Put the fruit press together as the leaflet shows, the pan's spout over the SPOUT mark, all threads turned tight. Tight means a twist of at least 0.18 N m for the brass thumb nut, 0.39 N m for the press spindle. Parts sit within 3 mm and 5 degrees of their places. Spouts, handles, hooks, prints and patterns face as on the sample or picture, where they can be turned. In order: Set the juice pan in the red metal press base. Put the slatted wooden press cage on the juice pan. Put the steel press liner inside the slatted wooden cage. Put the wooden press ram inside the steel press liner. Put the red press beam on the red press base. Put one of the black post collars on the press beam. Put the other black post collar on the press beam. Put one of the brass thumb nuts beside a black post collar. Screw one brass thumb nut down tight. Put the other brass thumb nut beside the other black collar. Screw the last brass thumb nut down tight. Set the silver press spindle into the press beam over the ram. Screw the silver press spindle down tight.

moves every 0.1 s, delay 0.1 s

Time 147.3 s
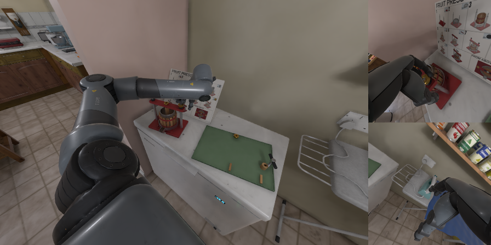C543 R647552240500600499566501575096t517487622i529606623m506607625r482607621e606563158 L504593389500600500573500431026t517482624i526423625m506456575r487460566e435545340 E542543

R499499500 L504499480i500502500e498495499
L502500485i500499500e501493500
L503500501i500499500e503493501
R500500500 L503501516
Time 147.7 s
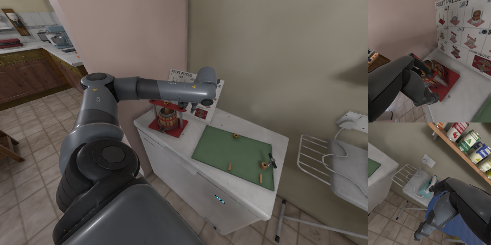C543 R647552240500600500566500575096t517487622i529606623m506607625r482607621e606563159 L506593383500600500573500431025t517483624i526425625m506456575r487460566e436545341 E542543

L498500522
L491499520
L483500514
L479500507
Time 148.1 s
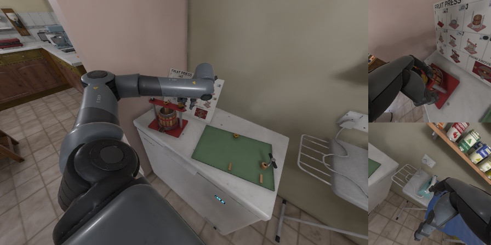C543 R647551240500600499566501575096t517487622i529606623m506607625r482607621e606562158 L503592391500600500573500431026t517482624i526425625m506456575r487460566e437542341 E542543

L478499501
L481500497
L490500497
L497500499
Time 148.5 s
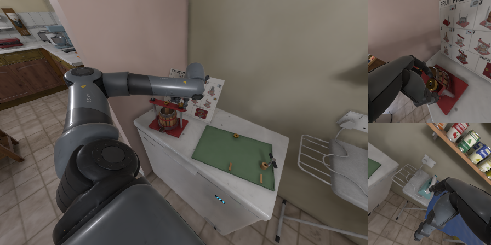C543 R647551240500600500566501575096t517487622i529606623m506607625r482607621e607562159 L495592391500600500573500431026t517482624i526425625m506456575r487460566e430539337 E542543

hold
hold
Lt500497500i500503500
Lt500495500i499505500
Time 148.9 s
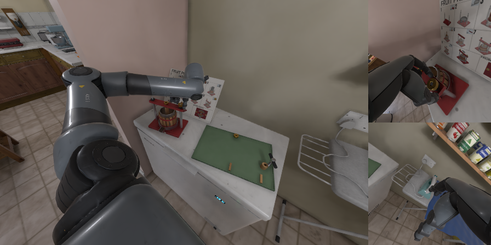C543 R647551240500600500566501575096t517487622i529606623m506607625r482607621e606562159 L495592391500600500573500431026t517482624i526425625m506456575r487460566e429538336 E542543

Lt500495500
Lt500495500i499505500
Lt500496500i499505500
Lt500496500i499505500
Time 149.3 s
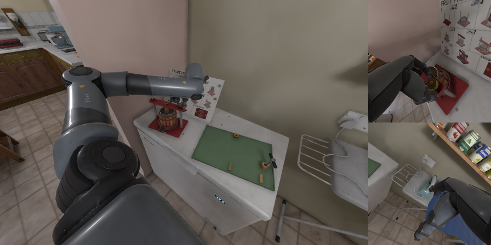C543 R647551240500600500566501575096t517487622i529606623m506607625r482607621e606562159 L495592391500600500573500431017t517477624i526431625m506456575r487460566e429538336 E542543

Lt500496500i499505500
Lt500499500i500501500
Lt501486496i499515495m500500499r500500499
Lt503472490i498528488m500500497r500500497
Lt505462483i497537480
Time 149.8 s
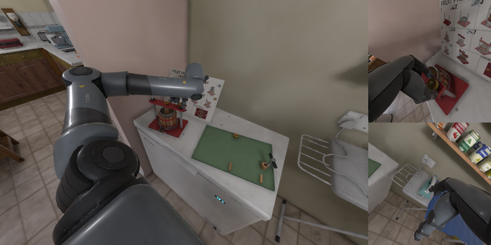C543 R647551240500600500566501575096t517487622i529606623m506607625r482607621e606562159 L495592391500600500573500431012t516474623i525435625m506456574r487460566e430538336 E542543

Li497536481m500500497r500500497
Lt507463484i497537481m500500497r500500497
Lt509464484i497537480m500500497
Lm500500497r500500497
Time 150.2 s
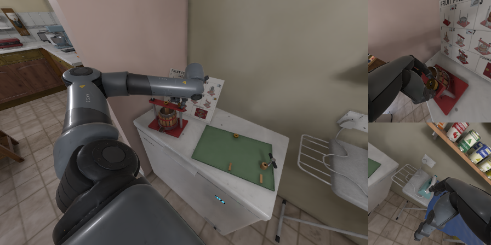C543 R647551240500600499566501575096t517487622i529606623m506607625r482607621e606562158 L495592391500600500573500431009t512471623i525436625m506456570r487459562e429538336 E542543

L499499499500503500500
L498499499500521500500t511463484m500500497r500499497
L498500500500539499500
L498500499500543499500
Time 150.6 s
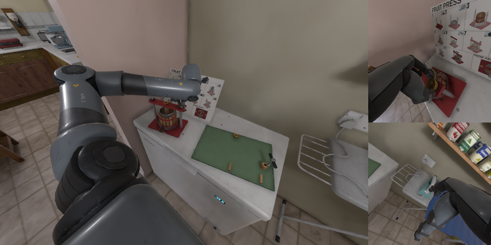C543 R647551240499600499566501575096t517487622i529606623m506607625r482607621e606562158 L495592392500600500556500417010t512472623i525436625m506456567r487459559e427536334 E542543

L498500500500540500500m500500497r500499498
L499500500500538500500
L499500500500537499500
L499500500500537499500
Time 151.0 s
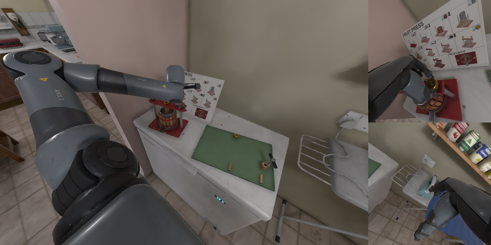C543 R647551240500600499566501575096t517487622i529606623m506607625r482607621e606562158 L495592392500600500500500400010t515472623i525435625m506456564r487458557e417525323 E542543

L500500500500537499500
L500500500500537499500
L500500499500536499500
L500500499500494500500
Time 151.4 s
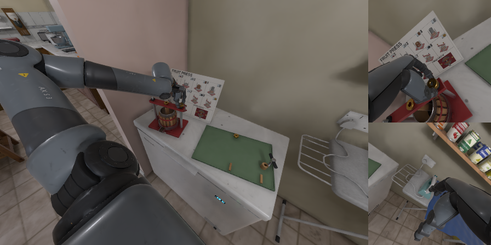C543 R647551240500600499566501575096t517487622i529606623m506607625r482607621e607562158 L495592393500600500448500415011t519473624i525435625m506456564r486458556e414519316 E542543

hold
hold
hold
hold
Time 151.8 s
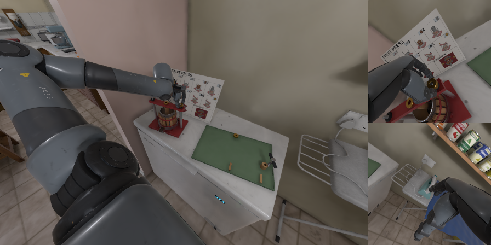C543 R647551240500600500566501575096t517487622i529606623m506607625r482607621e606562159 L495592393500600500459500409010t516472623i525435625m506456563r486458556e414519317 E542543

L500499500500505500500
L500499500500509500500
L500499500500507500500
hold
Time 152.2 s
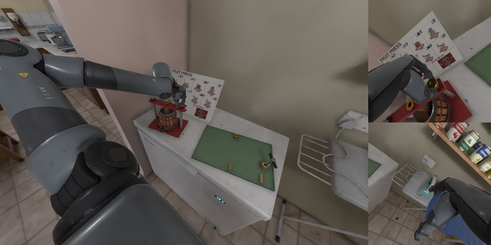C543 R647551240500600500566501575096t517487622i529606623m506607625r482607621e606562159 L495592393500600500452500412011t517473623i525435625m506456563r486458556e414519316 E542543

hold
Lt504471489i498529487m500499500
Lt501490498i499511497
Lt500501500i500499500m500501500
Lt500501500i500499500m500501500
Lt500501500i500498500
L500500500t500502500i500499500
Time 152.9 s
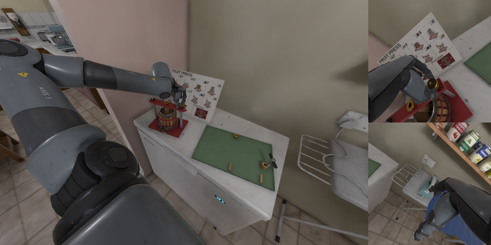C543 R647551240500600500566501575096t517487622i529606623m506607625r482607621e607562159 L495592393500600500451500413014t518475624i525433625m506456564r486458556e414519316 E542543

Lt500506500i500495500m500500502r500501502
Lt500510499i501491499m500500506r500501505
Lt500507500i501493500r500502506
Lt499503500i500497500m500500506r500501506
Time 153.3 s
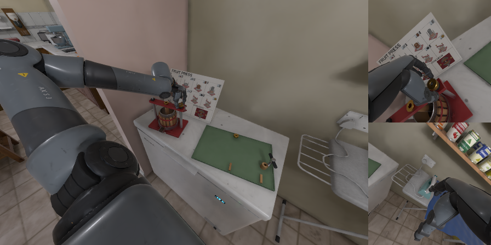C543 R647551240500600500566501575096t517487622i529606623m506607625r482607621e606562159 L495592393500600500451500413024t518482623i526426625m506457567r487459560e414519316 E542543

Lm500500506r500501505
Lr500500504
hold
hold
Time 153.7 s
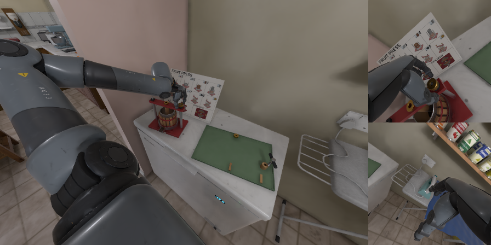C543 R647551240500600500566501575096t517487622i529606623m506607625r482607621e606562159 L495592393500600500451500413026t517483624i526425625m506457574r487460566e414519316 E542543

L500490500t500499500m500500501e500493499
L503480499
L515483496
L528494493
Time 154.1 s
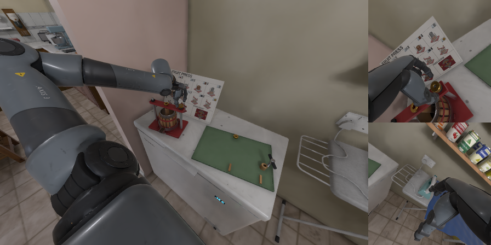C543 R647552240500600500566501575096t517487622i529606623m506607625r482607621e606563158 L496588393500600500451500413026t517483624i526425625m506457575r487460566e414518316 E542543

L539506492500499500500
L544516492500498500500
L546520491
L546520490501499500500
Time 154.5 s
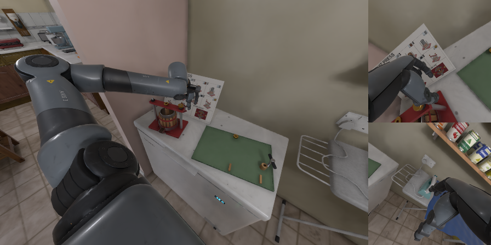C543 R647552240500600500566501575096t517487622i529606623m506607625r482607621e606563158 L513592389500600500453500412026t517483624i526425625m506457575r487460566e419528326 E542543

L546519489501498500500
L545519490e534533524
L545520490500499500500e537530521
L546520490500498500500e539530517
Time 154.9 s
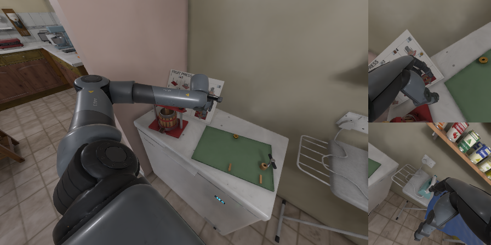C543 R647552240500600500566501575096t517487622i529606623m506607625r482607621e606563158 L534601385500600500455500411025t517483624i526425625m506457575r487460566e432545338 E542543

L546520490e540529513
L545520490501498499500e542524510
L545520490e542523506
L545519490501499500500e544521503
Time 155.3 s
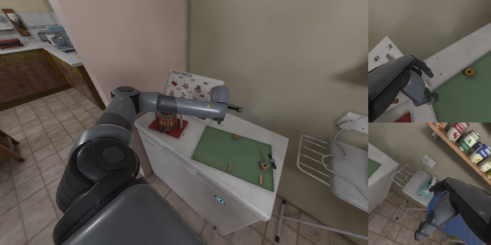C543 R647552240500600500566501575096t517487622i529606623m506607625r482607621e606563158 L554610380500600500457500410025t517483624i526425625m506457575r487460566e450557345 E542543

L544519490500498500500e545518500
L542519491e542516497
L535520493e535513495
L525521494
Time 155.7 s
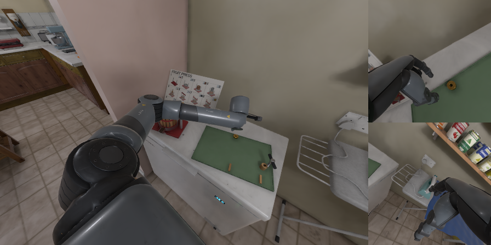C543 R647552240500600500566501575096t517487622i529606623m506607625r482607621e606563158 L573619376499600500459500409025t517483624i526425625m506457575r487460566e470565345 E542543

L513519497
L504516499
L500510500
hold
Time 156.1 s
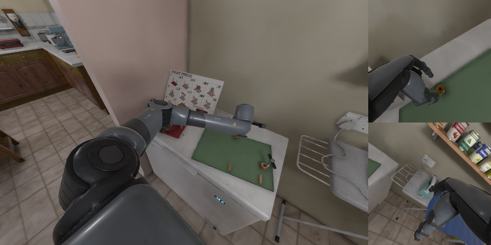C543 R647553240500600500566501575096t517487622i529606623m506607625r482607621e606563158 L579627375500600500459500409025t517483624i526425625m506457575r487460566e478570343 E542543

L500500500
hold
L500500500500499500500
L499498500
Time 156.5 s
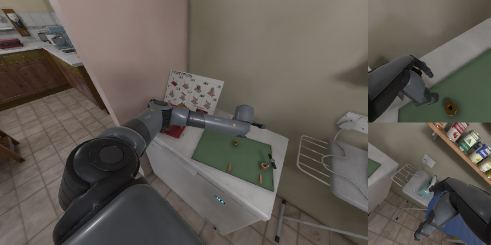C543 R647553240500600500566501575096t517487622i529606623m506607625r482607621e606563158 L579627375500600500459500409025t517483624i526425625m506457575r487460566e478570343 E542543

L499492499
L498485496
L495485486
L492490476
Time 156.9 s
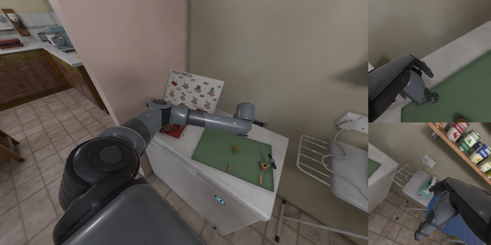C543 R647553240500600500566501575096t517487622i529606623m506607625r482607621e606563158 L578623374500600500460500408025t517483624i526425625m506457575r487460566e477569343 E542543

L491501475
L493510480e494503500
L496514488500500500500
L499512496
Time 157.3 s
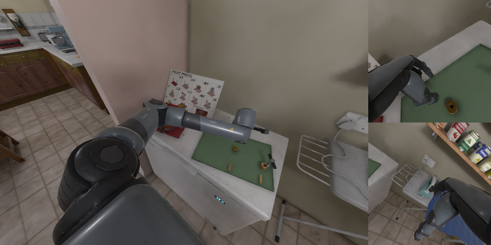C543 R647552240500600500566501575096t517487622i529606623m506607625r482607621e606563158 L575624364500600501460501408025t517483624i526425625m506457575r487460566e473570343 E542543

L500508499
hold
hold
hold
L499490498
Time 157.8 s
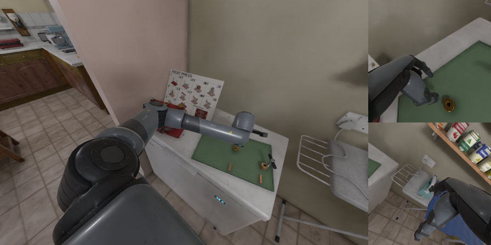C543 R647552240500600500566501575096t517487622i529606623m506607625r482607621e606563158 L575627363500600501460501408025t517483624i526425625m506457575r487460566e473571343 E542543

L498482494500499500500
L496484487500494500500
L493491480500489501500
L492501478500488501500
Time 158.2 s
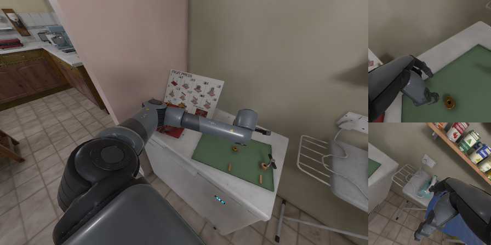C543 R647552240500600500566501575096t517487622i529606623m506607625r482607621e606563158 L574621360500600500464501407025t517483624i526425625m506457575r487460566e473570343 E542543

L494509481500491501500
L496514489500495501500
L498514495e501502499
L499510499
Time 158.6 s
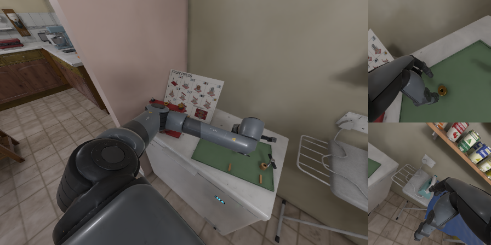C543 R647552240500600500566501575096t517487622i529606623m506607625r482607621e606563158 L571624353500600501477501403025t517483624i526425625m506457575r487460566e475574342 E542543

hold
hold
hold
L500509499500500499500
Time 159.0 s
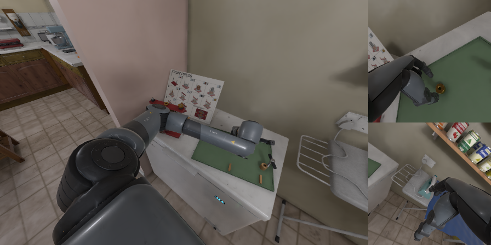C543 R647552240500600500566501575096t517487622i529606623m506607625r482607621e606563158 L571626352499600501477500403025t517483624i526425625m506457575r487460566e475573342 E542543

L500518499
L500521500
L500518500
L500515500
